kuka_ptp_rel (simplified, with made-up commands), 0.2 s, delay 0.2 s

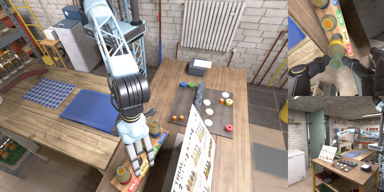R joints -53 66 13 41 -22 73 -9, 603 763 211, 14 -6 -99, 29 96 -2, 27, tips 0 -26 175, 30 95 176, 0 24 177, -30 100 175. Torso joints 648. Base. Camera 742 1009 776, -47 -48 -74, -65 76 -8

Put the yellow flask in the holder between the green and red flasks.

PTP_REL {A1 0.02, A2 0.01, A3 -0.02, A4 0.23, A5 -0.01, A6 -0.23, A7 0.06}
GRIP(12.4)
